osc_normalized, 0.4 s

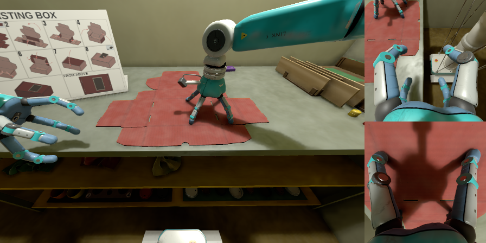R 498 -87 4, 0 1 -100, 73 -68 -1, 126, tips 0 -85 115, 90 0 114, 0 91 113, -89 0 113. L 329 250 75, -1 -81 -58, -71 -41 58, 93, tips 0 53 124, 53 0 123, 0 -53 123, -53 0 123. Base. Head 0 43. Camera 159 0 269, 73 0 -68, 0 -100 0

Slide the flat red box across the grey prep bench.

[-0.406, 0.051, 0.006, 0.009, 0.002, -0.021, -1.00, 0.000, 0.091, 0.035, -0.048, 0.000, 0.035, 0.000, -0.040, 0.035, 0.137, 0.000, 0.052, -0.045, -0.046, 0.054, 0.000, 0.000, 0.000, -0.47, 0.000, 0.000, 0.000, 0.000, 0.000, 0.000, 0.000, 0.000, 0.000, 0.000, 0.000, 0.000, 0.000, 0.000, 0.000, 0.000, 0.000]
